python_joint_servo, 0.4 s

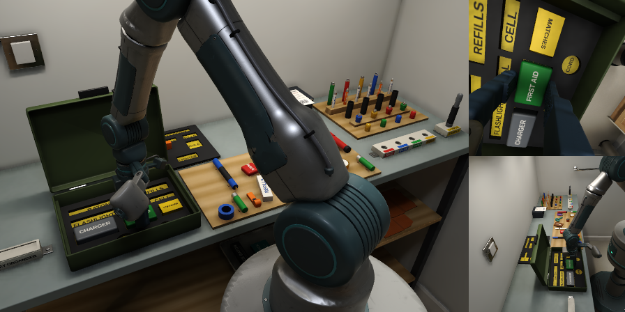R joints -23 40 115 4 30 -72, 456 188 885, -10 0 -100, -99 -3 10, 52. Torso joints 244. Base. Camera -265 309 1572, 73 -37 -57, -44 -90 2
arm.servo_j([-0.398, 0.696, 2.008, 0.067, 0.529, -1.259])
arm.gripper.move(0.052)
torso.move(0.244)
base.move(0.000, 0.000, 0.000)

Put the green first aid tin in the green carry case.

arm.servo_j([-0.343, 0.581, 2.047, 0.065, 0.610, -1.244])
arm.gripper.move(0.024)
